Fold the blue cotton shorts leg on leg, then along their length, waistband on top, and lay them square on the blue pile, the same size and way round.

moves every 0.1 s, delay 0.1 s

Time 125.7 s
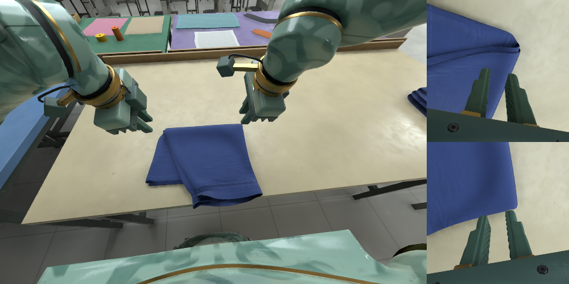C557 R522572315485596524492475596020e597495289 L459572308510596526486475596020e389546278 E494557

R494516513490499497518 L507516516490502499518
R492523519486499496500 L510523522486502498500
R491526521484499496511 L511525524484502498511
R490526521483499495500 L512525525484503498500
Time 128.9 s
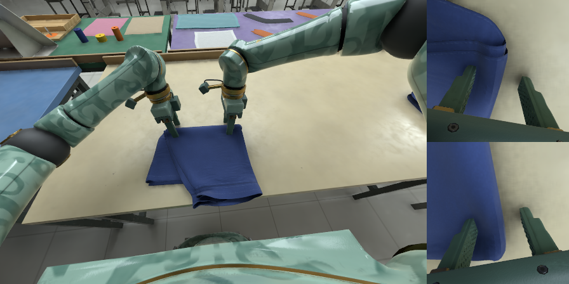C557 R515602330497599483489516598053e574517308 L467603327515598485492516598053e409565286 E494557

R500503499 L501502499
R500503499 L501503499
R500502499
R500502499
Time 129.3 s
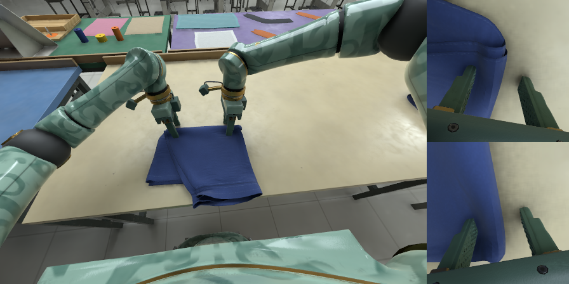C557 R515604330497599484489516598053e574518308 L467603327515598486492516598053e409566286 E494557

hold
R500503499
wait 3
R500502499 L501503499
hold
hold
R500502499500500501495 L501503499499501499495
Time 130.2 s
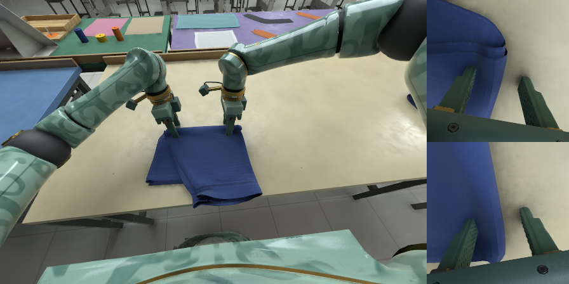C557 R515604330497599484489516598053e574518308 L467603327515598486492515598053e409566286 E494557

R500502498 L501503498
R500502496499500500491 L501502496499500500495
R500502496 L501502495
R501502497499500500495 L501502496499500500495
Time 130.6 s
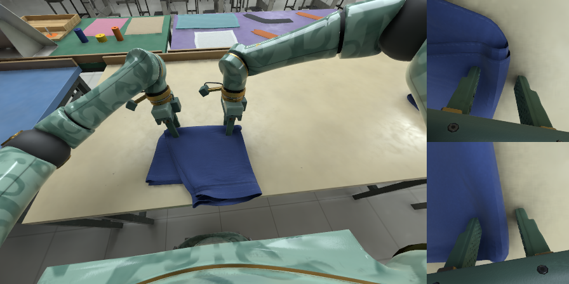C557 R515604329497599484489516598043e574518308 L468603327515598486492516598043e409566285 E494557

R501502496498500500500 L501502496498500499500
R500502496498500500496 L500502496498501499496
R500502496498500500500 L500502496497501500500
R500502497498500500496 L500502496497500500495
